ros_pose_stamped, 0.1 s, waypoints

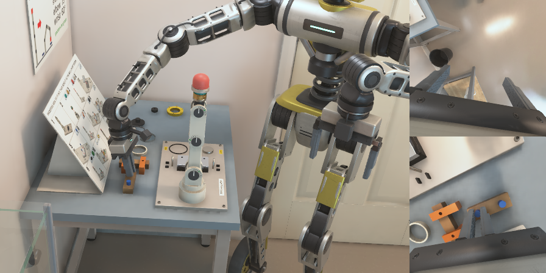R 491 -381 36, -8 20 -98, 92 38 0, 12. L 528 235 353, 0 0 -100, 0 100 0, 110. Base. Camera 1469 452 936, -74 -44 -51, -55 83 8
right_pose: {position: {x: 0.4907, y: -0.3811, z: 0.0361}, orientation: {x: -0.553, y: -0.826, z: -0.061, w: 0.086}}
right_gripper: {position: 0.0118}
left_pose: {position: {x: 0.5280, y: 0.2349, z: 0.3532}, orientation: {x: 0.000, y: -1.000, z: 0.000, w: 0.000}}
left_gripper: {position: 0.1100}
base: {forward: 0.0000, left: 0.0000, turn_left: 0.000}

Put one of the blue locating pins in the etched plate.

right_pose: {position: {x: 0.4907, y: -0.3811, z: 0.0661}, orientation: {x: -0.552, y: -0.827, z: -0.060, w: 0.087}}
right_gripper: {position: 0.0000}
left_pose: {position: {x: 0.5280, y: 0.2348, z: 0.3529}, orientation: {x: 0.000, y: -1.000, z: 0.000, w: 0.000}}
